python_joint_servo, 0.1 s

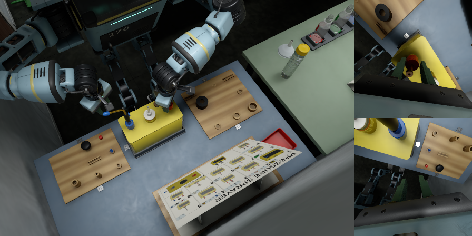R joints 140 60 -107 133 100 -84 42, 375 -245 241, -1 1 -100, 48 -88 -1, 32. L joints 134 8 -108 91 107 -75 118, 472 -19 214, -1 0 -100, 64 -77 -1, 38. Torso joints 397. Base. Camera 895 -215 1141, -35 20 -92, 49 87 0
right.servo_j([2.440, 1.048, -1.866, 2.313, 1.752, -1.466, 0.725])
right.gripper.move(0.032)
left.servo_j([2.342, 0.134, -1.884, 1.596, 1.871, -1.305, 2.064])
left.gripper.move(0.038)
torso.move(0.397)
base.move(0.000, 0.000, 0.000)

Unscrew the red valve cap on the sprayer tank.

right.servo_j([2.448, 1.048, -1.861, 2.314, 1.759, -1.471, 0.725])
left.servo_j([2.321, 0.146, -1.838, 1.602, 1.835, -1.341, 1.556])
left.gripper.move(0.041)
torso.move(0.395)
